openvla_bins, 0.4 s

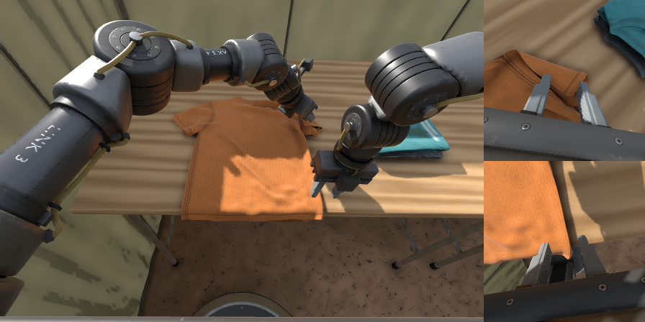R 192 72 528, -9 61 78, 100 6 6, 38. L 192 -144 686, 53 19 83, 57 65 -51, 38. Base. Head 0 52. Camera 1291, 0 -62 -79

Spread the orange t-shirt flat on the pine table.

127 143 144 128 128 128 82 135 137 149 128 129 129 88 128 128 128 128 128
